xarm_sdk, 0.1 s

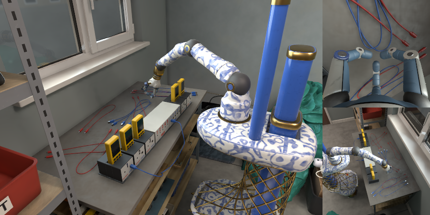R 692 -231 811, 33 9 -94, 68 -71 17, 20, tips 0 -19 133, 16 9 132, -16 9 132. Base. Camera -94 1037 1501, 43 -77 -47, -88 -47 -4
arm.set_servo_cartesian([691.6, -231.2, 811.0, 169.8, -17.4, 46.9])
arm.set_gripper_position(122)
arm.move_thumb(0.0, -18.5, 132.9)
arm.move_index(15.5, 8.9, 132.4)
arm.move_middle(-15.7, 8.9, 132.3)
base.move(0.0, 0.0, 0.0)

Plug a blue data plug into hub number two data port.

arm.set_servo_cartesian([691.0, -231.2, 811.4, 169.8, -17.4, 46.9])
arm.set_gripper_position(123)
arm.move_thumb(0.0, -18.5, 133.0)
arm.move_index(15.8, 9.0, 132.6)
arm.move_middle(-15.9, 9.0, 132.5)
base.move(23.3, -13.9, 0.0)
